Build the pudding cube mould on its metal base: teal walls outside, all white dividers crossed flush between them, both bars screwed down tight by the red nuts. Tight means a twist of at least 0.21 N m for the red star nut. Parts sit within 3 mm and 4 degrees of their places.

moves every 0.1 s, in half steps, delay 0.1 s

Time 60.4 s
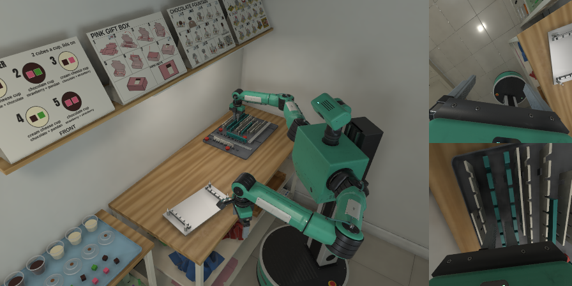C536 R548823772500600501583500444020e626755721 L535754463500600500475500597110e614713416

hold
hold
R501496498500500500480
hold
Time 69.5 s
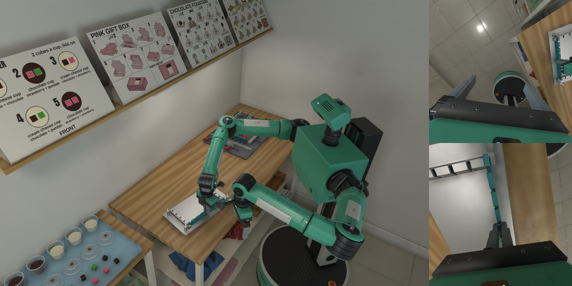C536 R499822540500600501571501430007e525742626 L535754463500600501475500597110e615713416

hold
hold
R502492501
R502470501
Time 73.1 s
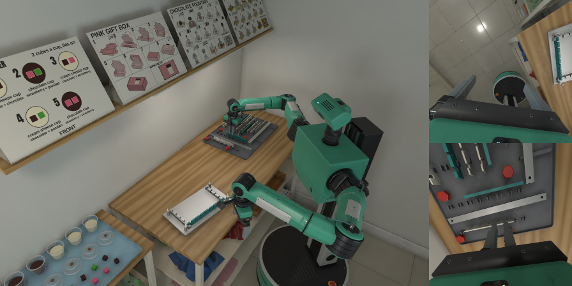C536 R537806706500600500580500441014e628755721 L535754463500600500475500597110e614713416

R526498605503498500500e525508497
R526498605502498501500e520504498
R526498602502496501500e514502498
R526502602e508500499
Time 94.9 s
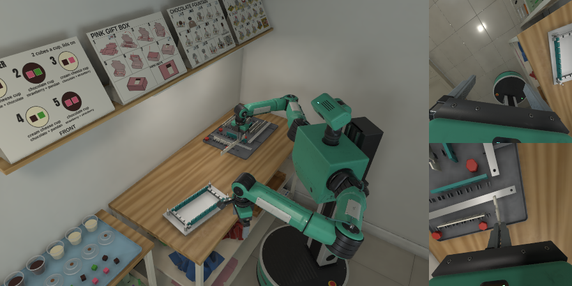C536 R547804680501600502578501438003e632756721 L535754463500600500475500597110e614713416

R466498399497502500500e397470497
R466496399498504499500e389466491
R467498397
R466498399499502502500
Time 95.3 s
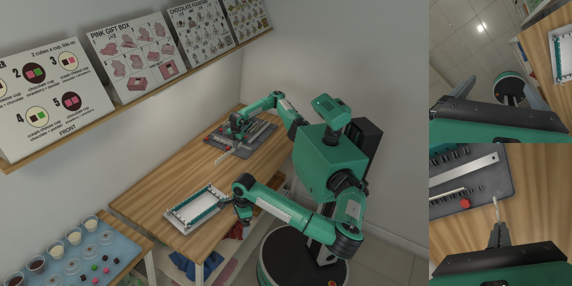C536 R539805657501600501577500436003e610749720 L535754463500600500475500597110e614713416

R467498400499502502500
R466496399500502500500
R464496397500504500500
R466498399e391466441
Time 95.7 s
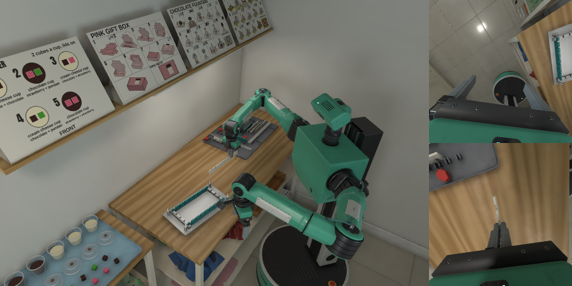C536 R531804634501600501576500435003e584742713 L535754463500600500475500597110e614713416

R467498397499502502500e394468431
R466496399500502503500e401474426
R466498399499502502500e407478418
R464498397499504502500e413480413
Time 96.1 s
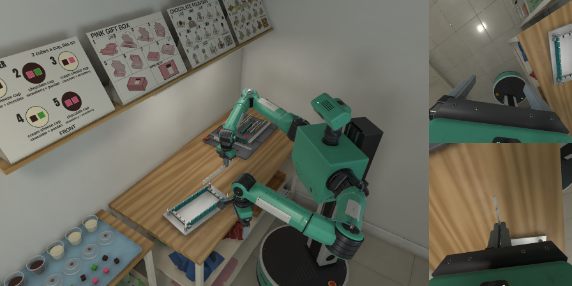C536 R523804611501600501574500433003e561735698 L535754463500600500475500597110e614713416

R464498400e422486412
R464498400499502502500e428490407
R466498399499502502500e435490405
R466498399499502502500
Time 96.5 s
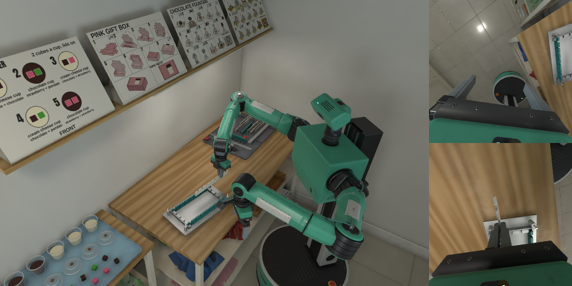C536 R516805588501600501573500432003e544732678 L535754463500600500475500597110e614713416

R464498400499504502500
R468500408
R471502418499502502500
R475504434
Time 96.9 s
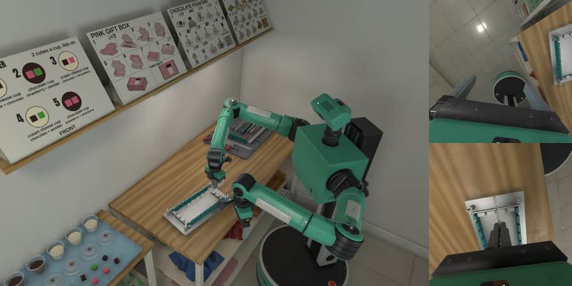C536 R508805567501600501572500430003e533731657 L535754463500600500475500597110e614713416

R483504453
R492502475
hold
hold
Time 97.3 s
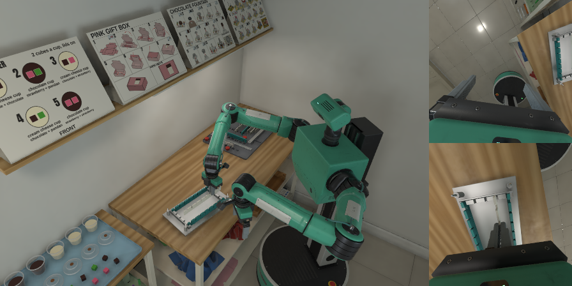C536 R505806558500600500571500430003e529732646 L535754463500600501475500597110e615713416

hold
R502498501
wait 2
R502498504
hold
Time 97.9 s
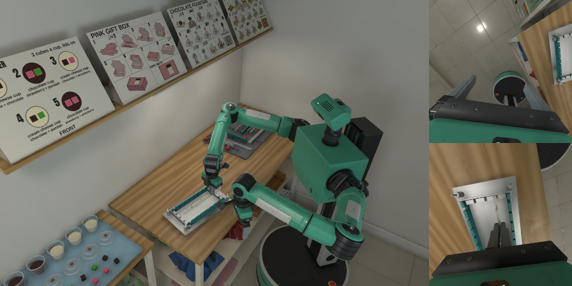C536 R505806558500600500571500430003e529733646 L535754463500600501475500597110e615713416

hold
hold
R501500496
R499502492
hold
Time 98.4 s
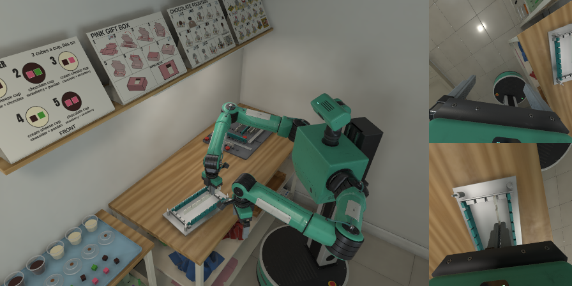C536 R505806558500600500571500430003e529733646 L535754463500600501475500597110e615713416

hold
hold
hold
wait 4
R500514503502502501500
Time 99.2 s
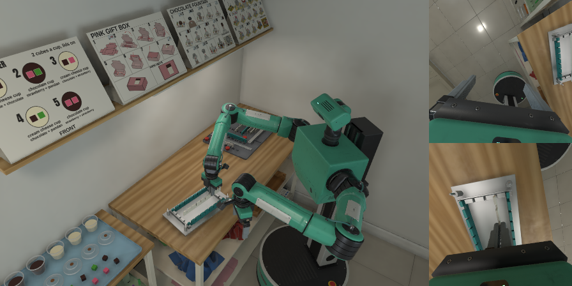C536 R505806557500600500571500430003e529733645 L535754463500600501475500597110e615713416

R498530503
R499538502
R502536501499500502500e496516492
R503530502e498512496
